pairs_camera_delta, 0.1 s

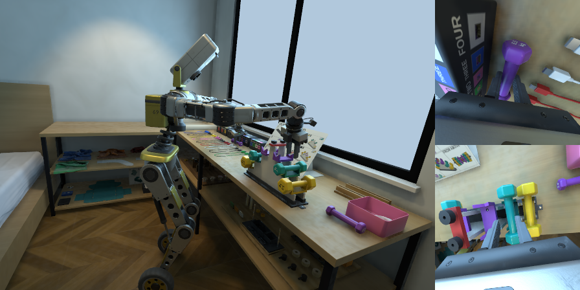R 334 38 962, 12 85 52, 44 42 -79, 32. L 171 -27 1915, -5 80 59, -88 25 -41, 24. Base. Camera 471, 8 -96 -25

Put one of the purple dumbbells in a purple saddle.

R: position x=+0 y=+0 z=+0 | L: position x=+2 y=-22 z=-11 rotation rx=+0.0 ry=+1.0 rz=+0.2 grip=-24
